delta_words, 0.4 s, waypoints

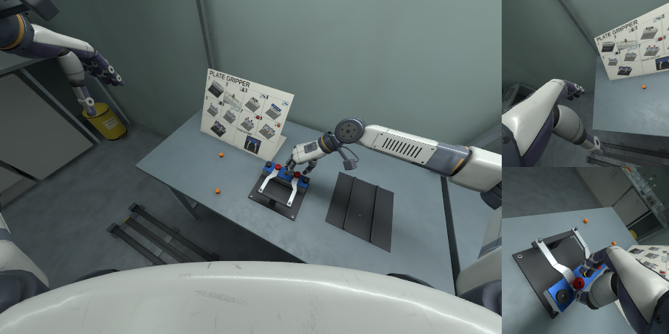R 177 518 345, 1 100 1, -100 1 4, 31, tips 15 23 125, 24 70 126, 6 70 125, -10 40 66, -21 40 59. L -331 214 354, 0 100 0, -1 0 -100, 96, tips 15 12 123, 21 -106 124, 4 -106 125, -13 -107 122, -28 -104 102. Camera 627, 0 82 58, 100 0 0

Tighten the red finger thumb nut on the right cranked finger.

R left 1 down 2 near 2 tipnear 1 ccw 54 open 1t500500500i500500500m500500500r500500500l500500500 L right 0 tipaway 0
